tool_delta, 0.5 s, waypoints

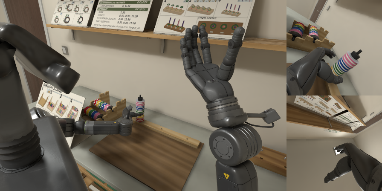R 147 30 362, -10 -99 2, -27 5 96, 96, tips 15 -12 123, 21 106 124, 4 106 125, -13 107 122, -28 104 102. L -35 570 945, 63 24 74, 76 2 -65, 80, tips 15 1 124, 24 -94 125, 6 -95 126, -10 -40 66, -21 -39 60. Base. Camera 692, 1 43 90, 100 -2 0

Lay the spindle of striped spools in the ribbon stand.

R499500500t500500500i500500500r500500500l500500500 L499500510502504496499t500498500i500501500m500501500r500500500l501500499 B500500500
